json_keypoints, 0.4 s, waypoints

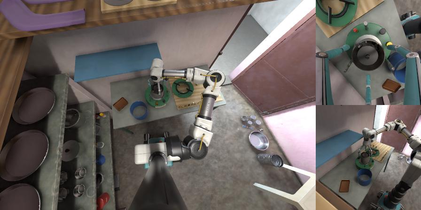R 562 -49 208, 0 0 -100, -61 79 0, 134, tips 0 -74 199, 63 37 200, -63 36 199. Base. Camera 54 -11 1076, 36 -3 -93, -9 -100 0
{"arm": {"points": [562.3, -48.4, 328.4, 609.6, -109.2, 208.6, 515.3, 11.9, 208.3], "thumb": [0.0, -73.6, 199.3], "index": [63.4, 36.7, 199.5], "middle": [-62.9, 36.3, 199.5]}, "base": [0.0, 0.0, 0.000]}

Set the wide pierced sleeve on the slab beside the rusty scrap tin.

{"arm": {"points": [560.9, -46.5, 306.9, 608.1, -107.3, 187.1, 514.9, 14.6, 186.8], "thumb": [0.0, -71.6, 199.3], "index": [62.5, 36.3, 199.5], "middle": [-61.6, 35.9, 199.4]}, "base": [0.0, 0.5, 0.000]}
